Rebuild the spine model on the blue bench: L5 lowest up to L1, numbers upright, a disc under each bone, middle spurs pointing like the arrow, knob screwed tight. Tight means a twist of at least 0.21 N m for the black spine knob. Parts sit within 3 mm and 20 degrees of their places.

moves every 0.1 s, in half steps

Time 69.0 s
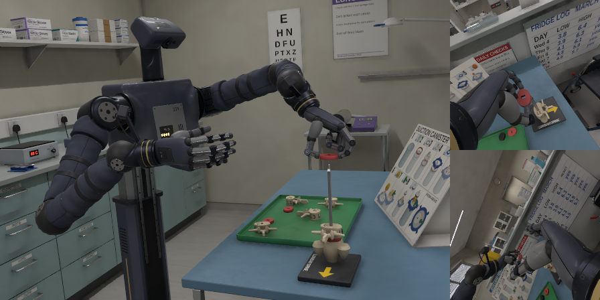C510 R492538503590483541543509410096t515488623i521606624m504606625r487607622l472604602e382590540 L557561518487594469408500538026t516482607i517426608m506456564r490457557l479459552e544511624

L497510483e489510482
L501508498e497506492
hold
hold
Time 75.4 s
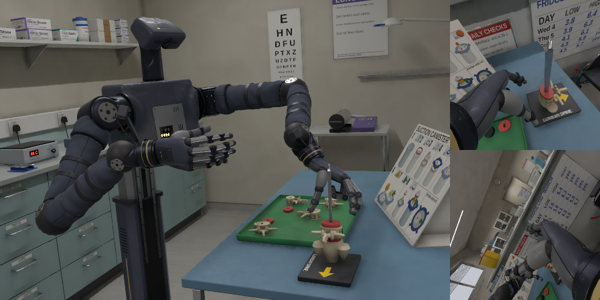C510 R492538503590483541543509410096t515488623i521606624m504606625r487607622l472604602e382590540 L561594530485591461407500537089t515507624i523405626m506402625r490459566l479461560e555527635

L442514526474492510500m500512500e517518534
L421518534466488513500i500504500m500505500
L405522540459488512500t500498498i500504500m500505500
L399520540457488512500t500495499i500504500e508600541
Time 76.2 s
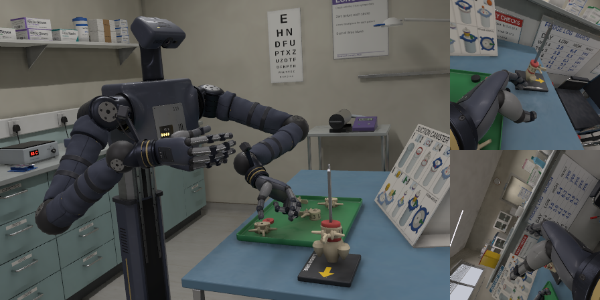C510 R492538503590483541543509410096t515488623i521606624m504606625r487607622l472604602e382590540 L526600545483561422402500521063t515493625i523415626m506416625r490459566l479461560e555562652

L464520580496486500500t500497500m500502500e466598566
L481518590502486501500t500499500m500499500e477566571
L491518597506486501500e491532564
L495518599512488499500r500499500e500510557
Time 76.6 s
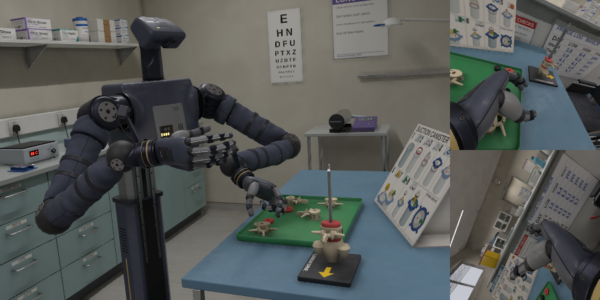C510 R492538503590483541543509410096t515488623i521606624m504606625r487607622l472604602e382590540 L520604565492559420400500510059t515490625i523416626m506417625r490460566l479461560e550576665

L494520596516488498500m500499500e501506551
L495516588518488499500e499504541
L495514574520490500500t500501500
L497512556516494498500
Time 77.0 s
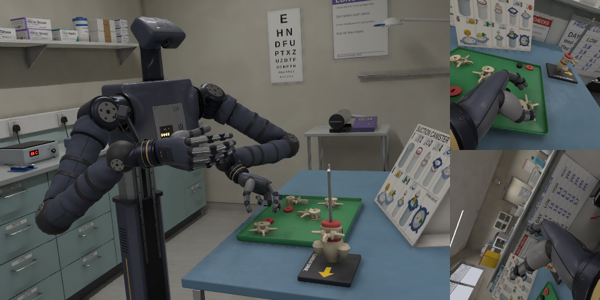C510 R492538503590483541543509410096t515488623i521606624m504606625r487607622l472604602e382590540 L519607584499568426400500501059t515490625i523416626m506416625r490460566l479461560e550577675

L499508537510496498500e493508521
L499504517e493508515
hold
hold
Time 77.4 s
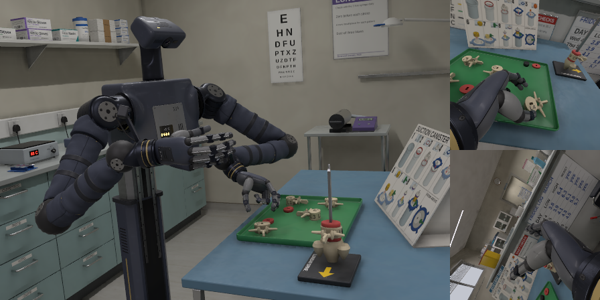C510 R492538503590483541543509410096t515488623i521606624m504606625r487607622l472604602e382590540 L519608589501571429400500499060t515491625i523416626m506416625r490460566l479461560e549578678

L501510492502500501500
L500520485
L500532480
L498542479500502500500
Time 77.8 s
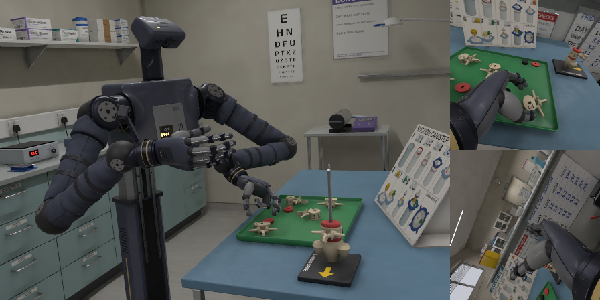C510 R492538503590483541543509410096t515488623i521606624m504606625r487607622l472604602e382590540 L519612586500571430400500499060t515491625i523416626m506416625r490460566l479461560e548580676

L499544488
L499536497t500496500i500503500m500504500e496506500
L500522500t500488500i500511500m500512500
L500512500i500512500m500512500
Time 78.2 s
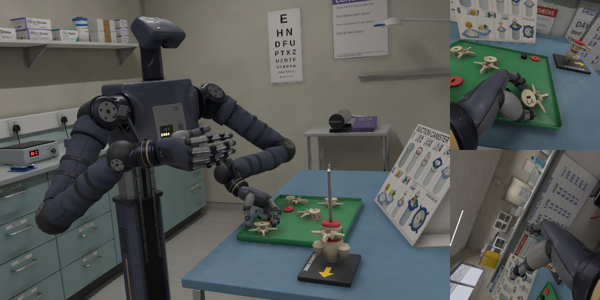C510 R492538503590483541543509410096t515488623i521606624m504606625r487607622l472604602e382590540 L519619584500571430400500500051t515487625i523420626m506421626r490460566l479461560e547582676

L500506500t500489500i500511500m500507500
Lt500497499i500502499m500502499
Lt500486498i499506499m500506498r500500498l500500498
Lt501477494i499511497m500510496r500500497
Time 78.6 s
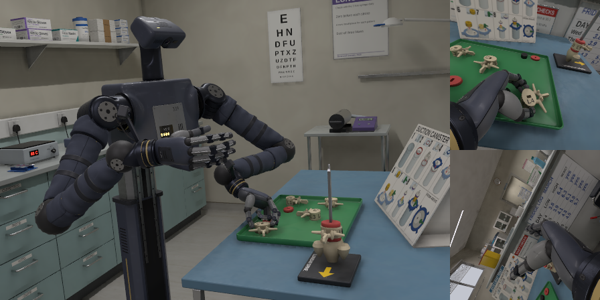C510 R492538503590483541543509410096t515488623i521606624m504606625r487607622l472604602e382590540 L519620584500571430400500500043t516483625i524424626m506426625r490460565l479461559e547582676

Lt501474493i498513497m500511496l500500497
Lt501473493i498515497m499513496r500500497
Lr500500497l501500497
Lr500500497
Lm500512497r500500497l500499498
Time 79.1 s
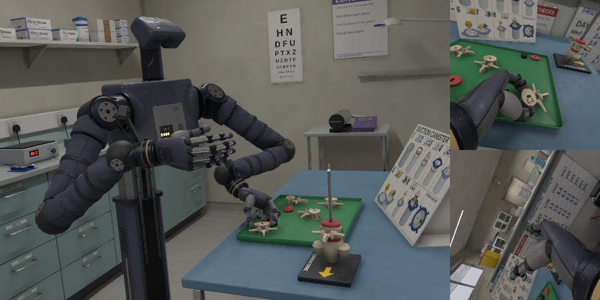C510 R492538503590483541543509410096t515488623i521606624m504606625r487607622l472604602e382590540 L519620584500571430400500500042t515482624i524425625m506426625r490460561l479461555e547582676

L500494500r500500497l500500498
L500484500
L500468500497500501500r500499498l500499498
L502452496496500500500
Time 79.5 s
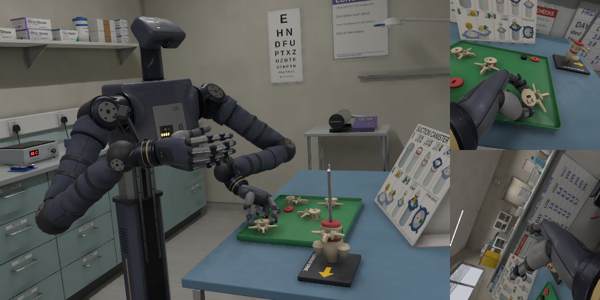C510 R493538503590483541543509410096t515488623i521606624m504606625r487607622l472604602e382590540 L519617584500571429400500500042t514482624i524425625m506426625r491460558l479460553e547581676

L504438486491504500500e517480492
L510432474487506501500r499499499l500499499e520472489
L515424456487508501500e522468481
L517418444488512501500e521464472
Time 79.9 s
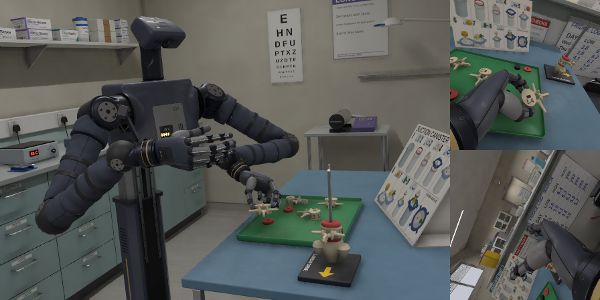C510 R492538503590483541543509410096t515488623i521606624m504606625r487607622l472604602e382590540 L520602578497565424400499504042t514482624i524425625m506426625r490458557l478458551e551576674

L518414436493514501500t503473494r500499499e523460464
L520412432496514500500e523454458
L520412432498514499500e522450455
L521412433500514500500e520450456
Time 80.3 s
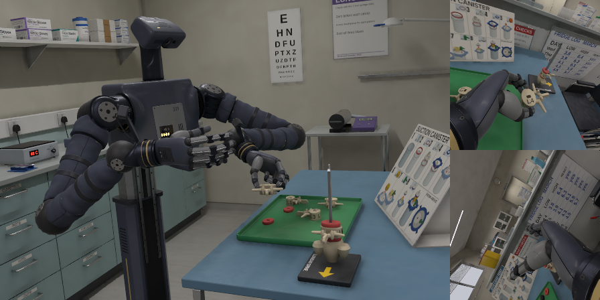C510 R492538503590483541543509410096t515488623i521606624m504606625r487607622l472604602e382590540 L523586566489562422401499513042t515482624i524425625m506426625r490458556l478458551e556567665

L521412433500514500500e515448456
L521414433498514499500e511448457
L521416433498514499500e509448460
L527422435500514500500
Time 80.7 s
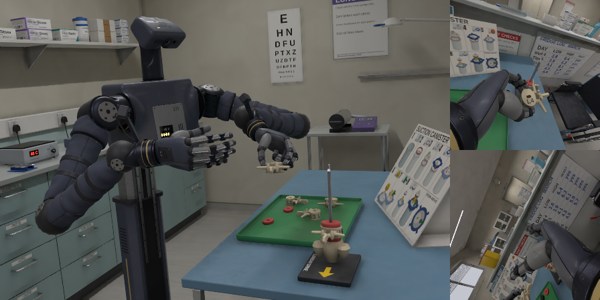C510 R492538503590483541543509410096t515488623i521606624m504606625r487607622l472604602e382590540 L528565549480562424403500525042t515482624i524425625m506426625r490458556l478458551e558555656

L540438437500512500500
L556458440500510500500
L572478443500508500500e503476488
L584490446498506499500e501484492
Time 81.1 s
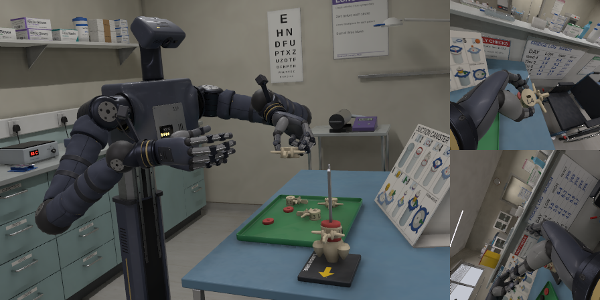C510 R492538503590483541543509410096t515488623i521606624m504606625r487607622l472604602e382590540 L539555536474562426405499533042t515482624i524425625m506426625r490458556l478458551e559548650

L587498447500506500500e499488488
L587500447501506498500e496484479
L586502446503506497500e492482468
L586500446508504497500e488472457
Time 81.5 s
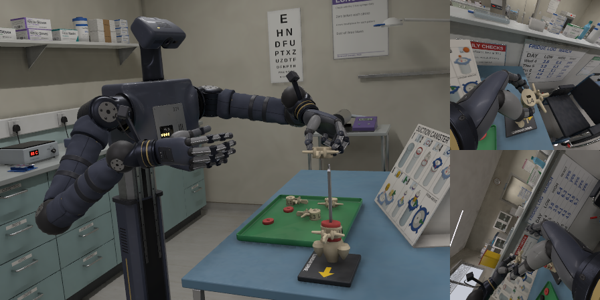C510 R493538503590483541543509410096t515488623i521606624m504606625r487607622l472604602e382590540 L555555526471563428407499537042t515482624i524425625m506426625r490458556l478458551e558545646

L580500448511504494500
L571500455514504493500
L552502467511502494500
L533502480506502496500
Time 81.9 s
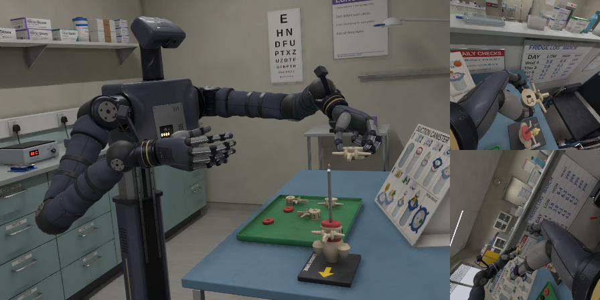C510 R493538503590483541543509410096t515488623i521606624m504606625r487607622l472604602e382590540 L571554515470569435409499541042t515482624i524425625m506426625r490458556l478458551e554538635

L517504492
hold
hold
hold
